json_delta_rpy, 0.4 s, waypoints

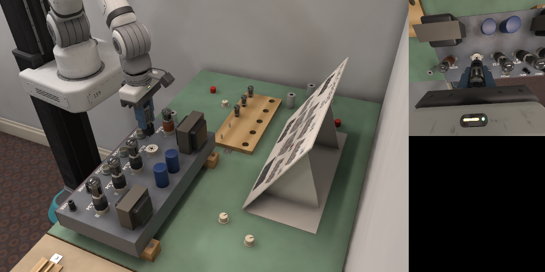R 521 -170 200, 0 0 -100, 15 -99 0, 27. Base. Camera 1132 -745 795, -47 63 -62, 83 56 -6

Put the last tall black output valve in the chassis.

{"arm": {"position": {"x": -0.2, "y": 0.7, "z": -6.3}, "rotation": {"roll": -0.1, "pitch": -0.1, "yaw": -0.1}, "grip": 0.00}}
